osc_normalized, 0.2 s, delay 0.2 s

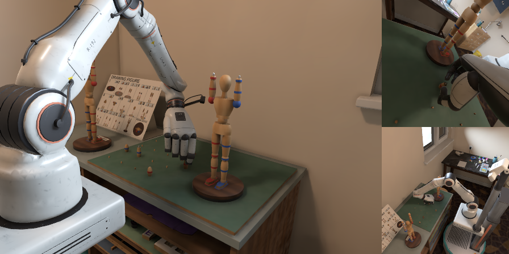R 560 14 37, 0 -1 -100, -65 -76 1, 11, tips 25 43 155, 25 90 156, 9 62 105, -14 57 93, -30 56 84. Base. Camera -158 -517 435, 78 56 -29, 59 -81 4

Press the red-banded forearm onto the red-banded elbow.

[-0.003, 0.004, -0.003, 0.000, 0.000, 0.000, 0.83, 0.000, 0.000, 0.000, 0.000, 0.000, 0.000, 0.000, 0.000, 0.000, 0.000, 0.000, 0.000, 0.000, 0.000, 0.000, 0.000, 0.000, 0.000]
